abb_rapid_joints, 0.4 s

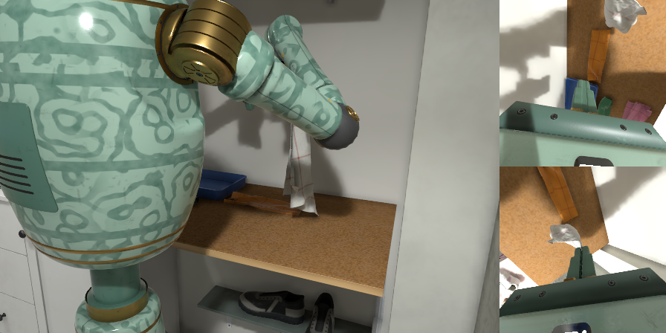R joints 58 23 -37 114 145 165 63, 496 -160 343, 47 1 -88, 88 1 47, 2. L joints 72 5 -58 98 101 -149 38, 496 -2 343, 47 -1 -88, -88 0 -47, 0. Torso joints 459. Base. Camera -418 -613 440, 81 54 -25, 56 -83 1
T_ROB_R: MoveAbsJ [58.2,23.3,-36.7,114.1,144.8,164.9,63.4], vmax, fine, tool0;
T_ROB_R: g_MoveTo 1.9;
T_ROB_L: MoveAbsJ [72.1,4.7,-57.7,97.6,101.1,-149.0,38.2], vmax, fine, tool0;
T_ROB_L: g_MoveTo 0.0;
Set_torso [458.9];
Set_base [0.0,0.0,0.0];

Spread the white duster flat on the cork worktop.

T_ROB_R: MoveAbsJ [58.0,23.2,-36.4,113.8,144.8,164.6,63.3], vmax, fine, tool0;
T_ROB_R: g_MoveTo 3.4;
T_ROB_L: MoveAbsJ [71.9,4.6,-57.5,97.2,100.7,-148.9,37.7], vmax, fine, tool0;
Set_base [-25.9,-7.0,3.7];
